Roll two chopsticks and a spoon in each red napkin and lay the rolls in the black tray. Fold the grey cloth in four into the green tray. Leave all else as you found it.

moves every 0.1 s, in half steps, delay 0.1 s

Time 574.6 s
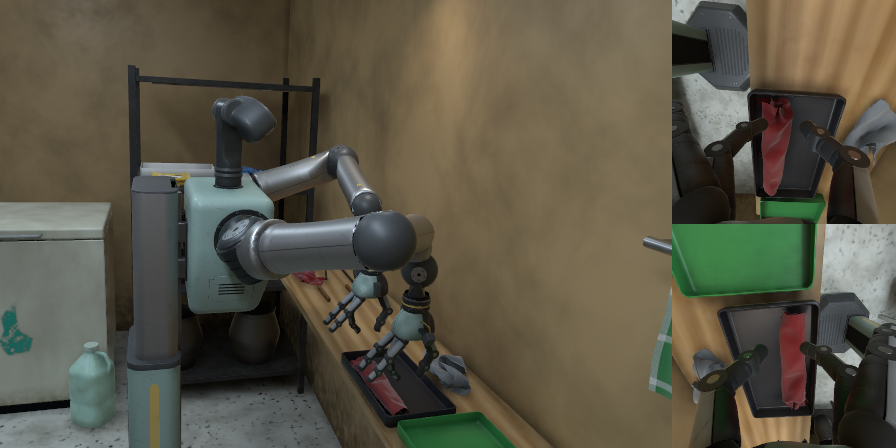C514 R551650531500600500405500469036t500472645i523600632m500526647r477602629e524561466 L530651591500600500595500531035t500527645i523397629m500474646r477397629e506554657

L496492556498484499500e476478546
L493490567500482500500t500497499i500502502m500505499r500502501
L494488574500480500500t500498500i500500499m500502500r500501500
L495486580500478500500t500499500i500500499
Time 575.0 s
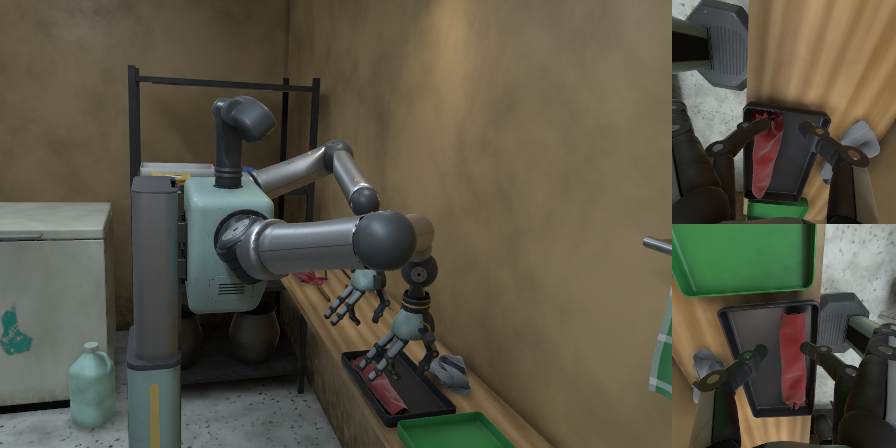C514 R551650531500600500405500469036t500472645i523600632m500526647r477602629e524561466 L530649602500600500591500541032t500526645i523398630m500476646r477398630e502551666

L496488582500478500500t500496500i500502502m500505499r500501502e458482560
L495488586500476500500t500499501i500498499m500501501r500499499e451468552
L494490583500476500500t500496501m500503501e454480551
L496492582500476500500t500499500i500500499m500502500r500499499e457496553
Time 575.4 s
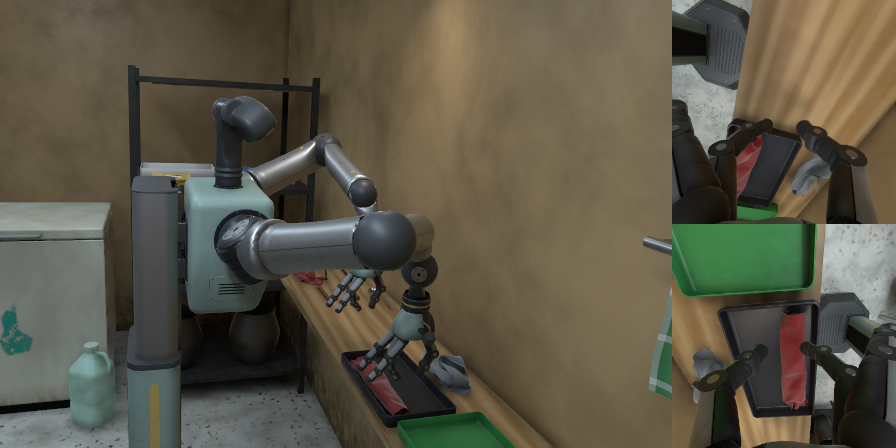C514 R551650531500600500405500469036t500472645i523600632m500526647r477602629e524561466 L529646620500600500583500556026t500523644i523398630m500480646r477399630e493548680

L499496581500476500500i500500499m500501500r500499499e459502549
L499500577500476500500t500497500i500500499m500503500
L500502575502476501500t500498500i500499500m500502500
L499502577502476501500t500495499i500501502m500506498r500501502
